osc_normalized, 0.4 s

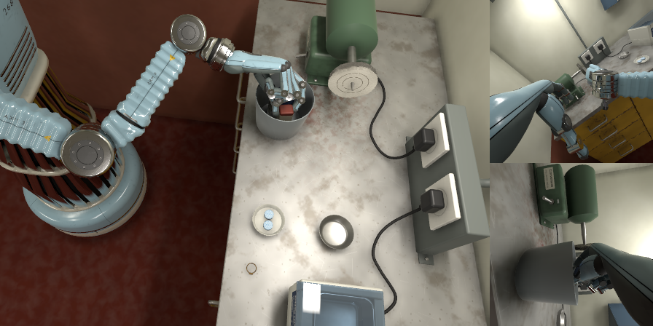R 736 -70 88, 32 -64 -70, 94 32 14, 2, tips 17 71 127, 17 111 128, 7 68 79, -9 64 58, -22 63 51. L 477 93 233, 0 0 -100, -100 0 0, 108, tips 16 -23 126, 25 -155 127, 6 -155 127, -11 -156 122, -28 -156 103. Camera 664 -506 706, 0 43 -90, 99 11 6

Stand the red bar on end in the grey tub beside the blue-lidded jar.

[0.000, -0.002, 0.000, -0.014, -0.001, 0.001, 0.83, 0.000, -0.127, 0.026, -0.014, 0.176, 0.039, -0.006, -0.007, 0.013, 0.000, 0.000, 0.000, 0.000, 0.000, 0.000, 0.000, 0.000, 0.000, 0.000, 0.000, 0.000, -1.00, 0.000, 0.000, 0.000, 0.000, 0.000, 0.000, 0.000, 0.000, 0.000, 0.000, 0.000, 0.000, 0.000, 0.000, 0.000]
